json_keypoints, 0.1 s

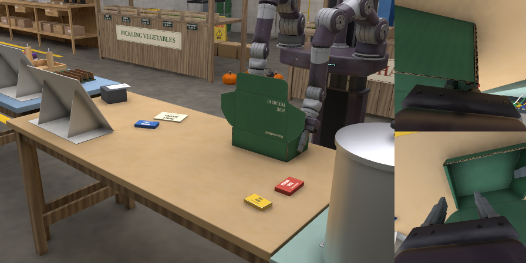R 488 -84 148, 18 4 -98, -6 100 3, 66. L 495 140 33, 54 4 -84, -6 100 1, 14. Base. Camera 1794 865 662, -67 -65 -36, -69 72 0
{"right": {"points": [466.9, -88.6, 265.6, 491.1, -126.7, 146.5, 485.9, -41.3, 148.9]}, "left": {"points": [430.5, 135.0, 133.6, 494.2, 156.9, 32.8, 496.2, 122.6, 32.5]}, "base": [0.0, 0.0, 0.000]}

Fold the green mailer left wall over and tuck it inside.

{"right": {"points": [466.9, -88.6, 265.2, 491.0, -126.7, 146.0, 485.7, -41.3, 148.4]}, "left": {"points": [428.4, 135.2, 130.9, 491.9, 177.6, 31.2, 496.2, 103.4, 30.1]}, "base": [-0.1, 0.0, 0.000]}
